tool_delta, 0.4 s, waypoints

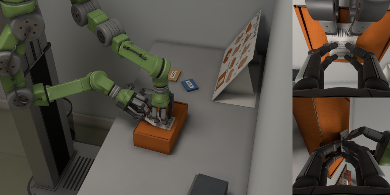R -38 1151 1248, 82 47 -32, 43 -88 -17, 0, tips 18 -5 146, 18 6 146, -18 6 146, -18 -5 145. L 21 1155 1223, 5 100 -1, 36 0 93, 18, tips 19 17 147, 18 -17 146, -18 -17 146, -18 17 147. Base. Camera 1253, -3 65 76, 100 4 0

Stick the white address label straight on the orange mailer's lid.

R501502502t500507497i500489495m500489495r500509496 L501501515500501500501t500500500i500500500m500500500r500500500 B500500500
